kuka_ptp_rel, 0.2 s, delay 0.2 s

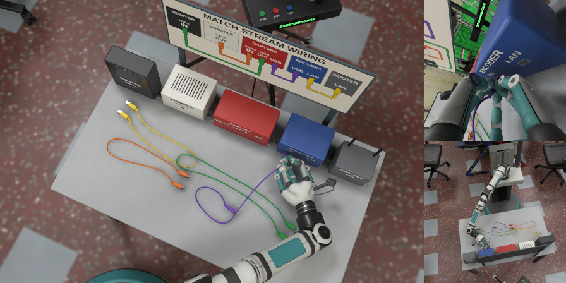R joints 39 86 36 87 74 89, 814 -295 54, 76 62 -19, -44 28 -86, 6, tips 0 -10 143, 7 -2 140, 6 8 142, -5 12 143, -11 -7 143. Torso joints 664. Base. Camera 389 -238 1403, 27 13 -95, 43 -91 0

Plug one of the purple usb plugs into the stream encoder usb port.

PTP_REL {A1 -0.02, A2 -0.09, A3 0.48, A4 0.69, A5 -0.10, A6 -0.51}
GRIP(9.6)
SET_thumb({thumb_x 0.0, thumb_y 1.4, thumb_z -1.2})
SET_index({index_x -0.3, index_y 0.2, index_z -1.2})
SET_middle({middle_x -1.1, middle_y -1.1, middle_z -1.2})
SET_ring({ring_x 1.1, ring_y 0.0, ring_z -1.1})
SET_little({little_x 1.1, little_y 0.1, little_z -1.1})
